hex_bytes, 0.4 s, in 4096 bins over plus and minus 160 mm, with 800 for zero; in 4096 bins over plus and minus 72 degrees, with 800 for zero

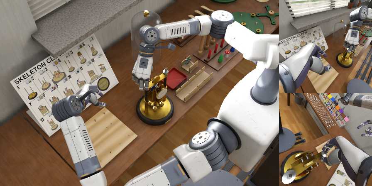R 6 1063 816, 0 100 -1, -26 -1 -97, 21, tips 15 29 125, 24 65 126, 6 65 125, -10 40 66, -22 39 60. L -165 959 667, 54 82 19, 34 0 -94, 21, tips 16 -22 124, 15 -72 126, 6 -43 74, -10 -40 66, -22 -39 59. Base. Camera 1322, -2 81 59, 100 2 0

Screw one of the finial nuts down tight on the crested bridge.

8027FE7FC8037FE8F6F6980C8B07C17FC7B97E37FF7AA7E08018007CB80B8007D5800800800800800800C7B800800800800800800800800800800800800800800800800800800
